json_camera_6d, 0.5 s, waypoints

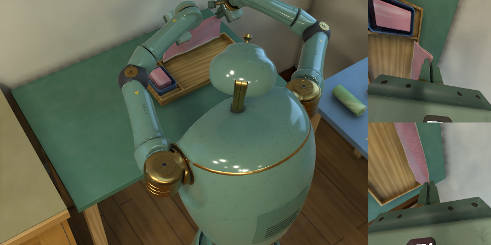R 131 -406 1766, -30 13 95, -45 -89 -2, 4. L -52 -311 1691, -32 14 94, -44 -90 -2, 5. Base. Camera 2169, 1 -61 -79
{"right": {"position": [0.131, -0.406, 1.766], "rotation": [-0.841, 0.432, -0.326, -0.450, -0.893, -0.024], "gripper": 0.004}, "left": {"position": [-0.052, -0.311, 1.691], "rotation": [-0.839, 0.421, -0.345, -0.443, -0.896, -0.018], "gripper": 0.005}, "base": [0.000, 0.000, 0.000]}

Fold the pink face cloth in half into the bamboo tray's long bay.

{"right": {"position": [0.157, -0.355, 1.810], "rotation": [-0.841, 0.431, -0.327, -0.455, -0.891, -0.006], "gripper": 0.000}, "left": {"position": [-0.026, -0.260, 1.735], "rotation": [-0.839, 0.424, -0.341, -0.450, -0.893, -0.002], "gripper": 0.007}, "base": [0.000, 0.000, 0.000]}
